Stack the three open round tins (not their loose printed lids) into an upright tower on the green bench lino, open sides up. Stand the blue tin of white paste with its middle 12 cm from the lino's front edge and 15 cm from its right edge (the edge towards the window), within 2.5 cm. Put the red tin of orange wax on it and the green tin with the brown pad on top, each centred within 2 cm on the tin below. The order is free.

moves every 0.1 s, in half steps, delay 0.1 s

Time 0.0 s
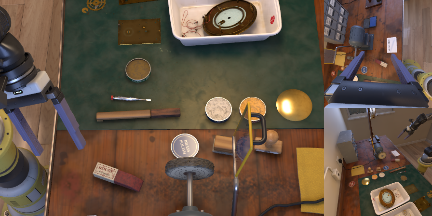C565 R438720332531579448407538502080e346670374

hold
R510502507497494500500
R528508517494486502500
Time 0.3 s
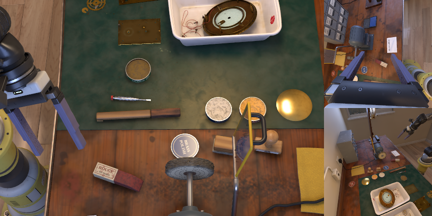C565 R439720332532579447407538500080e346670373

R545514526491478502500
R558520534488472501500
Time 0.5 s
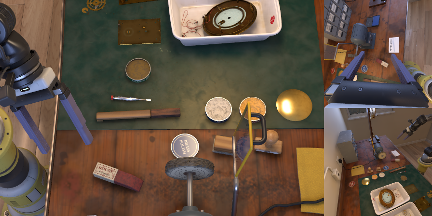C565 R444722335536577448407537491080e348670372

R566526538487468502500
R570530540487466502500
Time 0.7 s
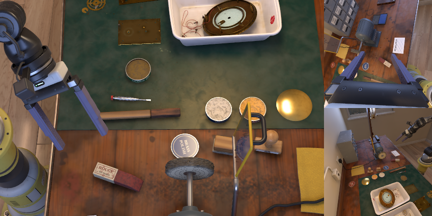C565 R451725339541575448409535478080e353669371

R571534544486466501500
R572538546486466501500
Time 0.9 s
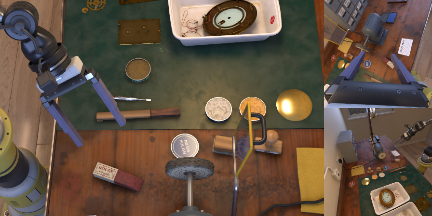C565 R459728344547572450412533464080e358669371

R570542547487466502500
R569544548488466501500
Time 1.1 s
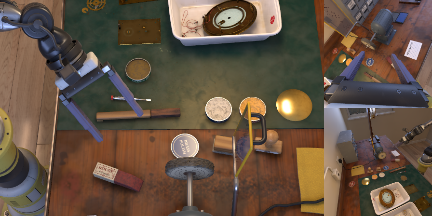C565 R467733349553570453418529452080e364669371

R570546550488466501500
R568548551487466502500
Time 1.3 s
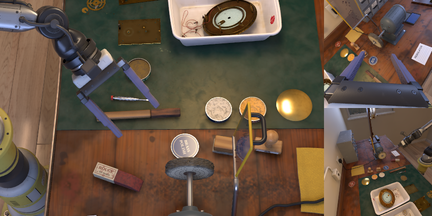C565 R475738355558569457424526440080e371670372

R565550554486466501500
R562552553486466501500
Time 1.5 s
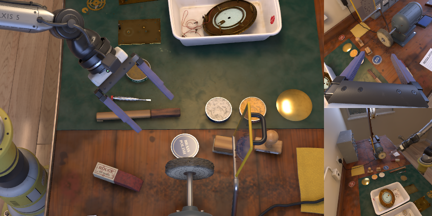C565 R482744361563567461433522429080e378671373

R561554552487466502500
R558556551488466501500
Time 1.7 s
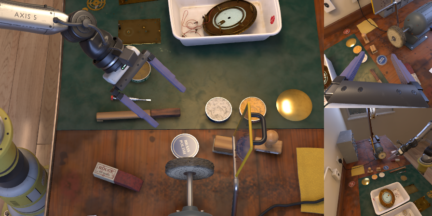C565 R489750367567566466442517420080e385673375

R556556551488466501500
R552558546487466502500
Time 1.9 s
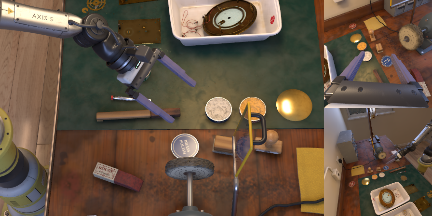C565 R496757372571565472453513412080e391676377

R550558540486468501500
R546556535487468500500
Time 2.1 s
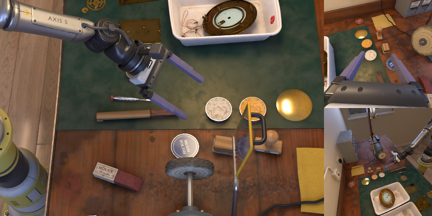C565 R500762376573564476462508408080e395678378

R540552527488472501500
R533548518491476502500
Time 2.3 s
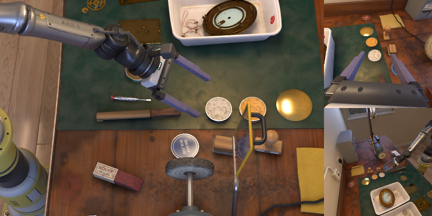C565 R506769380575563482475502403080e402685379

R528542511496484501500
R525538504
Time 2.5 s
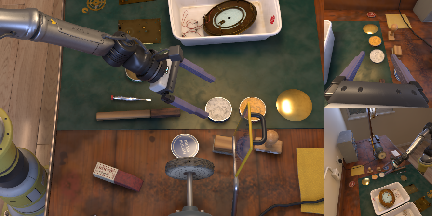C565 R509774382576563486482500402080e406689379

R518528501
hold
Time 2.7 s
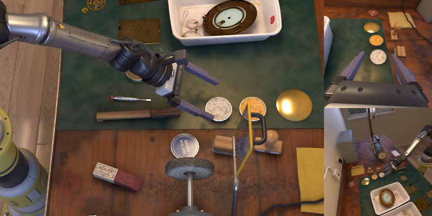C565 R511778382576563486482500402080e408692379

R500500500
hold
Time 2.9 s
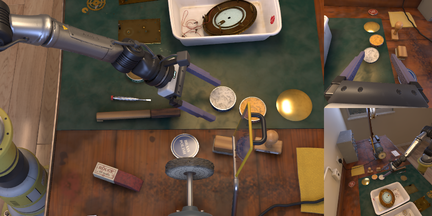C565 R511778382576563486482500402080e408692379

hold
R503492518499498498500
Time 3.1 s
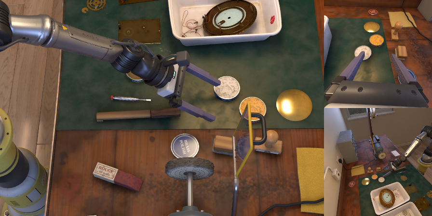C565 R511778382576563486482500402080e408692379

R508484537499494498500
R509490546500490500500
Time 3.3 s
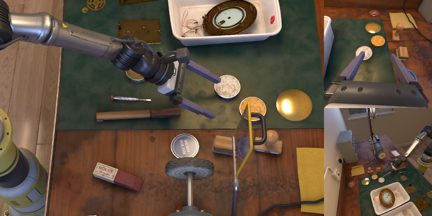C565 R512777384577563487484500401080e408692380

R510500547500490500500
R513508540499492498500
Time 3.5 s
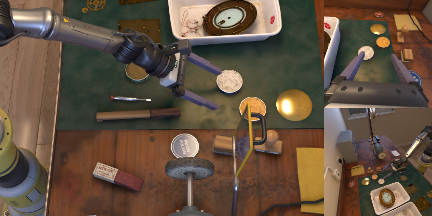C565 R513776391577563491488500401080e410691382

R513514528
R508510514500498500500
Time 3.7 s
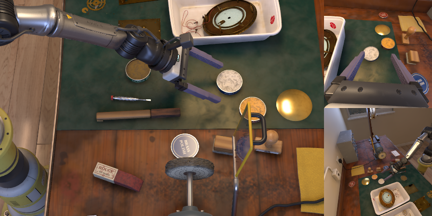C565 R515777394578562492490499401080e410692383

hold
hold
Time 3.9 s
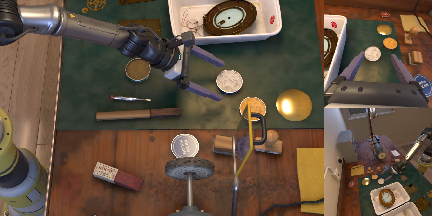C565 R515778395578562492490500400080e412693384

hold
R512506513
R526512525
